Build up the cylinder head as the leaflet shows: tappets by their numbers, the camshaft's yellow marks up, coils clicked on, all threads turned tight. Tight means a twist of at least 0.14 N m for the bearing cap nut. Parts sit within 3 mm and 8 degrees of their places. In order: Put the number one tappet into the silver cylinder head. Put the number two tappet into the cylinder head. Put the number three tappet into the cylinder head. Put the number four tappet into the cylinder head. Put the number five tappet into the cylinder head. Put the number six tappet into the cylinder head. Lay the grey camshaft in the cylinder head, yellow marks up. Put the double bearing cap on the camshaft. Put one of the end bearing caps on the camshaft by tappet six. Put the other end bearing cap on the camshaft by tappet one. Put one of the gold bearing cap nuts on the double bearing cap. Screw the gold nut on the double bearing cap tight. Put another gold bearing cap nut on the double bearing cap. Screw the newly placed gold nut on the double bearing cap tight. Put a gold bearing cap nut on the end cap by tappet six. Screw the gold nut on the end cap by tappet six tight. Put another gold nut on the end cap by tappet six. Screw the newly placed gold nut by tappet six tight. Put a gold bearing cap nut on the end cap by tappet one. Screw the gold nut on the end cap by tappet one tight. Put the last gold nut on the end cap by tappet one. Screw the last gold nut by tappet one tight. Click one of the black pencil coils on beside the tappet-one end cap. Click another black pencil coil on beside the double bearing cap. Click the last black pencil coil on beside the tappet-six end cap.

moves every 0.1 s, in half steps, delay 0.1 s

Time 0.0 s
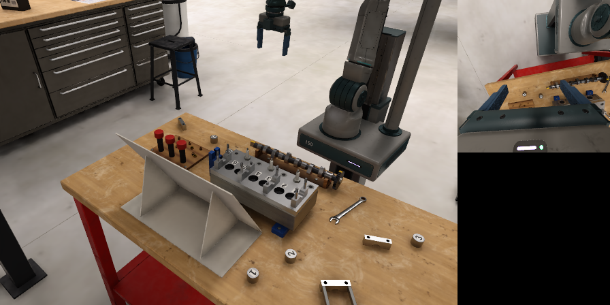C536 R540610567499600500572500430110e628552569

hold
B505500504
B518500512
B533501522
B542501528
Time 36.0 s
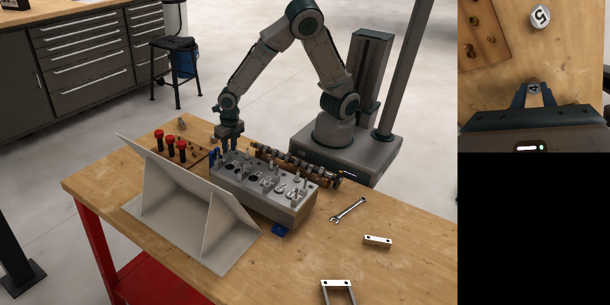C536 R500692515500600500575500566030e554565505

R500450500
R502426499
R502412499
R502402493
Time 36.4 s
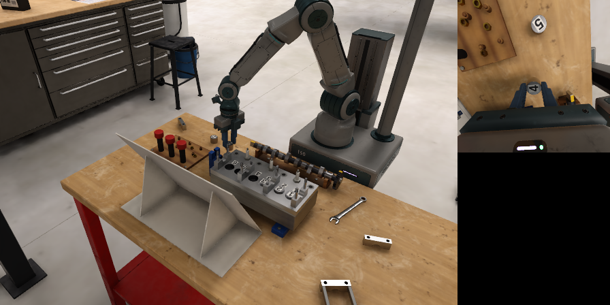C536 R500680514500600500575501566031e560560507

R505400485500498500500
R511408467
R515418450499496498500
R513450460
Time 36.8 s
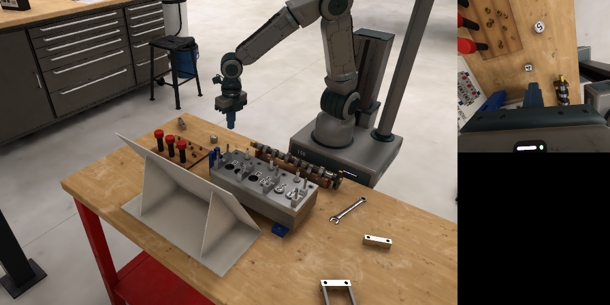C536 R501659509499600500574501567000e574553513

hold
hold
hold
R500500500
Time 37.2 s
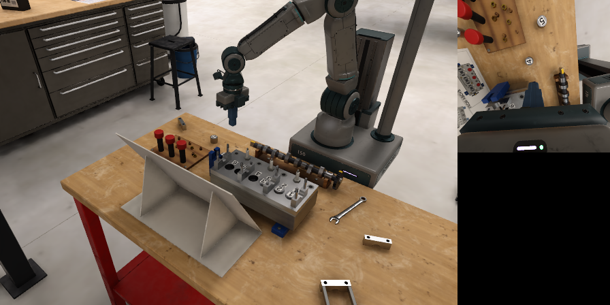C536 R502655506500600499573501568000e578552515

hold
R500500500
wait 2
R493524504500496500540
R484552506500492500540
R477576507500490500540
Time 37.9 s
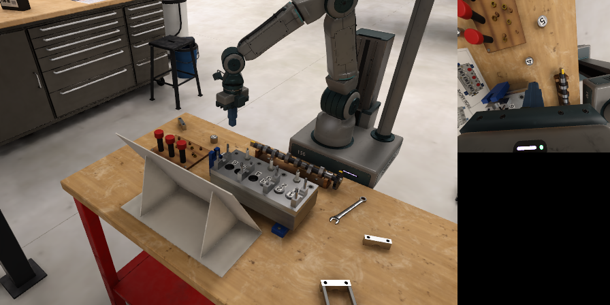C536 R502657506500600499572501569007e577553514

R474586510501488502514
R475582511501488502500
R481568509500490500500
R487548506500492500500
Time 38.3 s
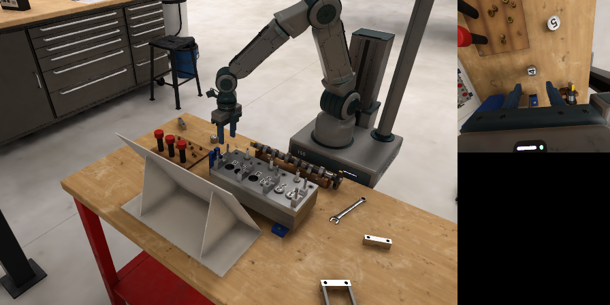C536 R497674508500600500566500575051e564559507

R491532505
R496516501
hold
hold
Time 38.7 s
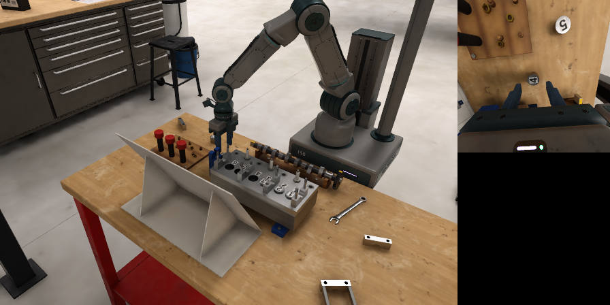C536 R495682509500600500564500577051e557562506

hold
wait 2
R500514500498498501500
R498530501
R498538501
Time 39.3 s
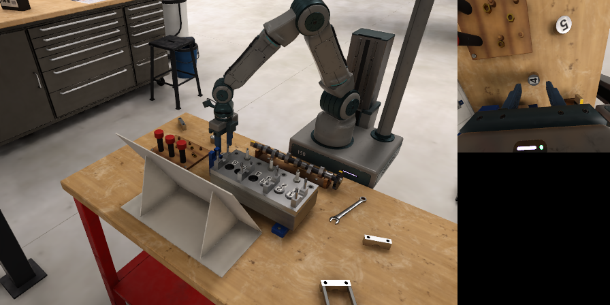C536 R495683509500600499563501578051e557562506

R500534500
R500528500e484514488
R500520500
hold
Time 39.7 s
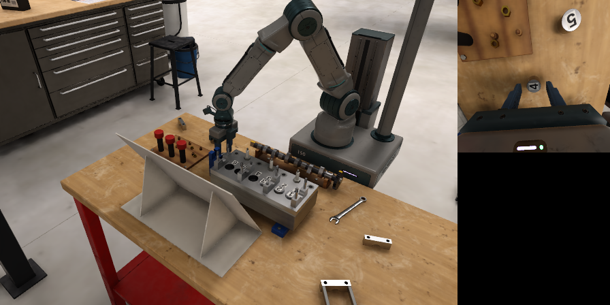C536 R494690509500600499563501578051e552566504

R500502500
R500500500500500500460
R500500500500500500460
R500500500500500500460
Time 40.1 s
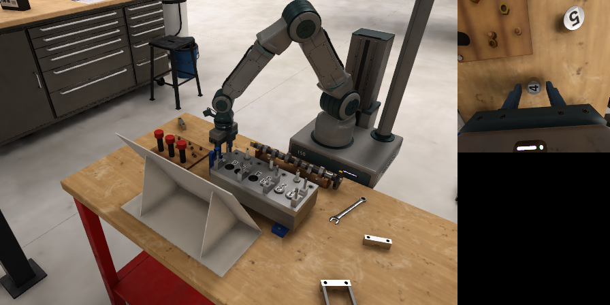C536 R494692509500600499563501578051e551566504

R500500500500500500490
R500500500500500500490
R500500500500500500490
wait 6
R500476500
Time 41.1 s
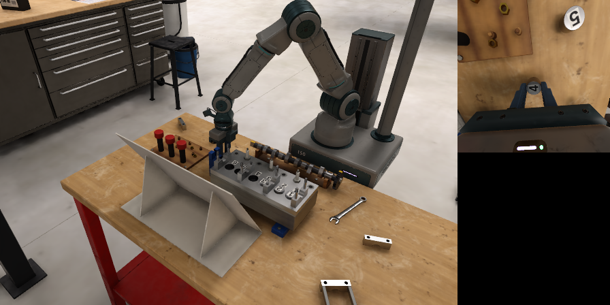C536 R494692509500600499563501578030e551566504

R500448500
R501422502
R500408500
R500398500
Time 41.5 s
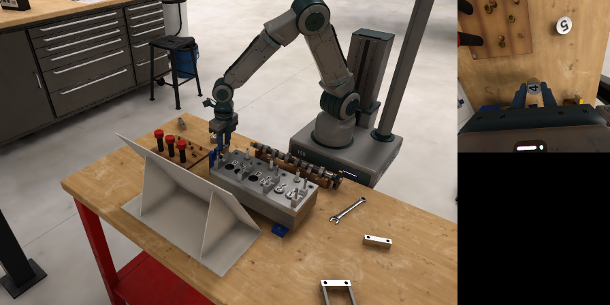C536 R494679509499600499563501578030e558562506

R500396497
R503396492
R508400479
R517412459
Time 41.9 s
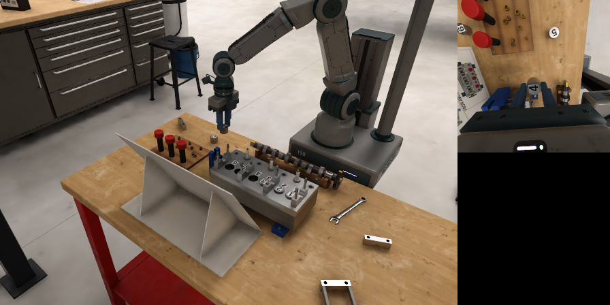C536 R495656508499600499563501578030e570555512

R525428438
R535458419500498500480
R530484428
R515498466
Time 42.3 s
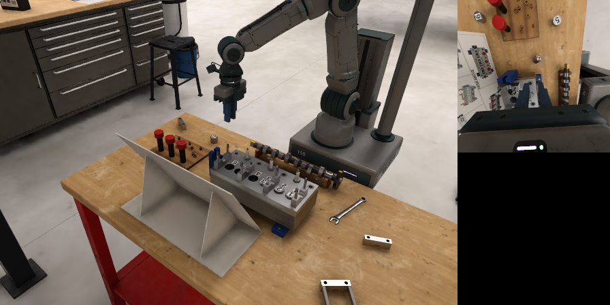C536 R501644494499600499562501578002e580552515

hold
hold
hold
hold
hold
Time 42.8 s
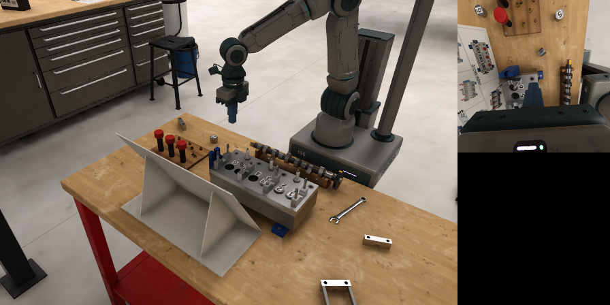C536 R502643491499600499562501578000e581552515

hold
R500504506507524499540
R499508511513548499540
R499512514517562498540
R499514517517570498517
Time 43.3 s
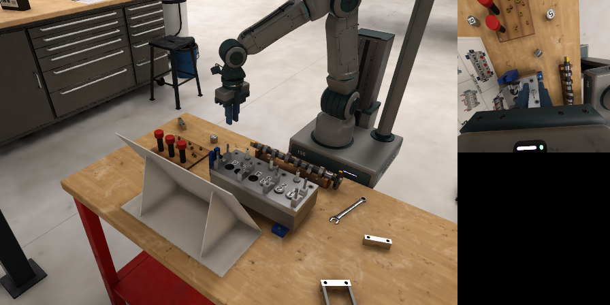C536 R502644493500600504575497566034e580552513

R497514518519574497500
R499514517519574497500
R500514516520574498500
R502514517520576498500
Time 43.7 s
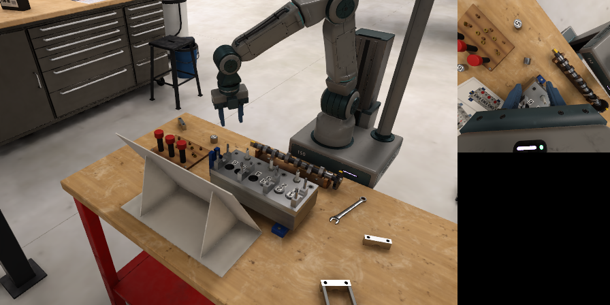C536 R502647496508598516598490517051e575555507

R502512514519576497500
R502512514519574497500e472524458
R502514514519574497500
R503514513519574497500
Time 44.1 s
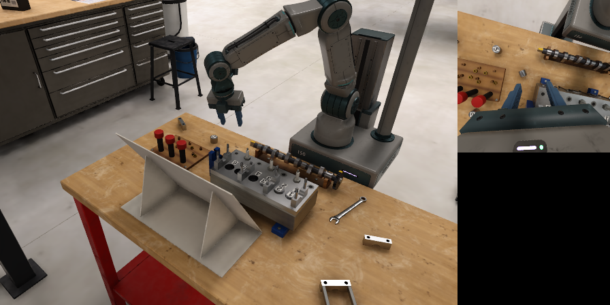C536 R502650500521595522591489459051e570559499

R501514513519574497500
R501514513519574497500
R501512510512574492500
R502512506504574489500
